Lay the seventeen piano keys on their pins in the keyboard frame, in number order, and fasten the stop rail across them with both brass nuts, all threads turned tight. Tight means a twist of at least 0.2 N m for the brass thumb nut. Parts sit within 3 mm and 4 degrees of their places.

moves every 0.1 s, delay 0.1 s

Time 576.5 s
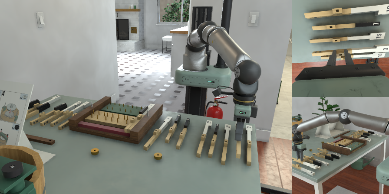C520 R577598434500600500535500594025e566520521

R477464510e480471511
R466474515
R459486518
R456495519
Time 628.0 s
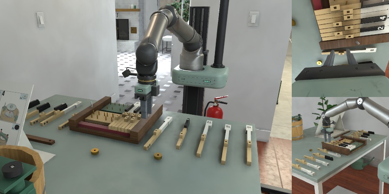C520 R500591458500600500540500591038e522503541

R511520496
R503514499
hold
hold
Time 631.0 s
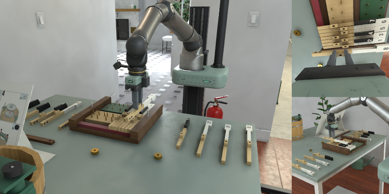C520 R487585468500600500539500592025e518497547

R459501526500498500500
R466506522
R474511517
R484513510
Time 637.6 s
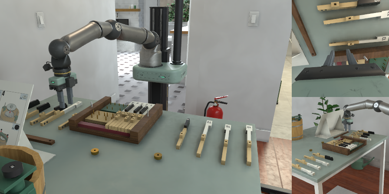C520 R408590485501600500540500592038e444519567

B501447500
B501454500
B499461500
B499469501
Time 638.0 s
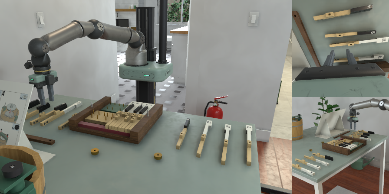C520 R389590492501600500540500592038e428519573

B501478501
B501487500
hold
hold
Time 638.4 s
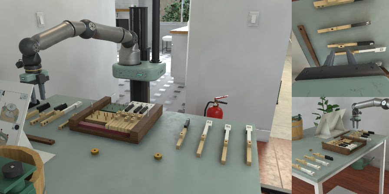C520 R379590495501600500540500592038e418519576

hold
hold
hold
hold
R500514501
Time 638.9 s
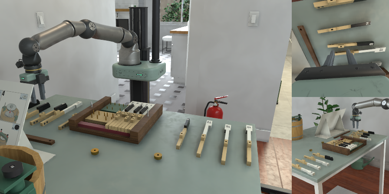C520 R379590496501600500540500592038e418519577

R500528501
R499534501500501500500
R500530501
R500523501
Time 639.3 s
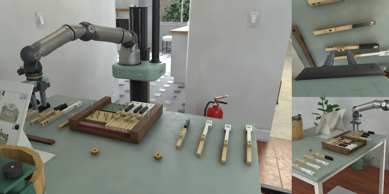C520 R379600496501600500541500591038e417523576

R500515500
R500509500
R500504499
hold
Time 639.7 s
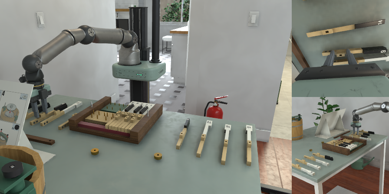C520 R379607496501600500541500591038e417527576

R500500500
R500500500500500500475
hold
hold
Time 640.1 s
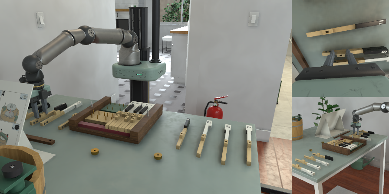C520 R379608496501600500541500591037e417527575

hold
R500499500
R500495500
R500488500
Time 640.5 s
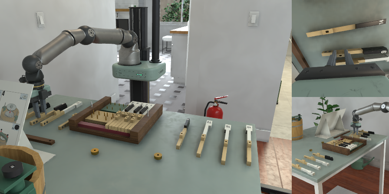C520 R379607496501600500541500591025e417527575

R500478500
R502470500
R511463498
R521460494
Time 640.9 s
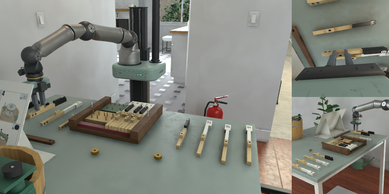C520 R381594496500600499541500591025e418519577

R535468490
R545482488500499500500
R550492486
R551497486501499500500
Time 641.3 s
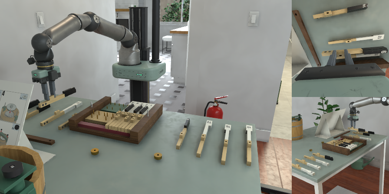C520 R400585490500600499540500592025e426508575

R552500485501498500500
R552501486
R551500486499499499500
R551500486499499499500
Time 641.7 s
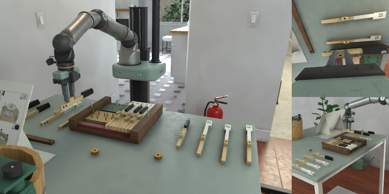C520 R420585485500600500538500592025e435507572

R551500486500498500500
R552500485
R552500485500499500500
R549501486
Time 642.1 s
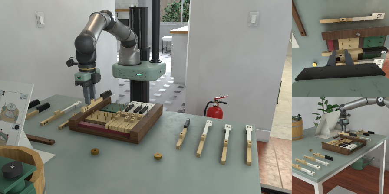C520 R443585478500600500537500593025e446508568

R541506489
R531511492
R517512495
R507512498
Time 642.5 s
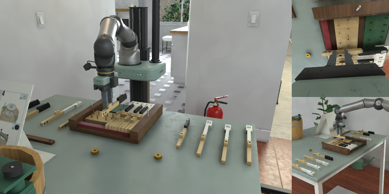C520 R460588474500600500536500593025e457514564

R502507499
hold
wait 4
R501500500
hold
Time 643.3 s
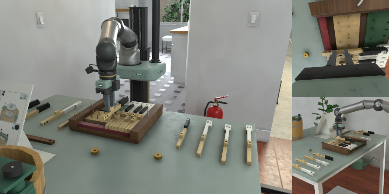C520 R461590473500600500536500593025e458516563

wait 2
R500501500
R499504500
R499506501
R500506501
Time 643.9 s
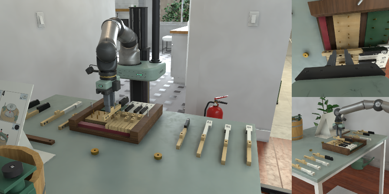C520 R461591473500600500536500593025e458517563

R500504500
R500505500
R500505500
R500505500
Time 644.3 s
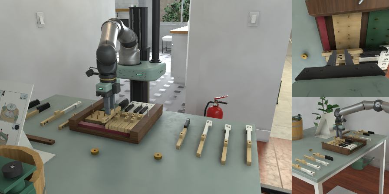C520 R461594474500600500536500593025e458517563

R500505499
R500506500
R500506500
R500505500
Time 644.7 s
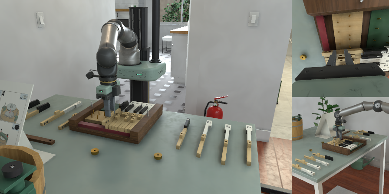C520 R461596474500600500536500593025e458519562

R500505500
R500506500
R500505500
hold
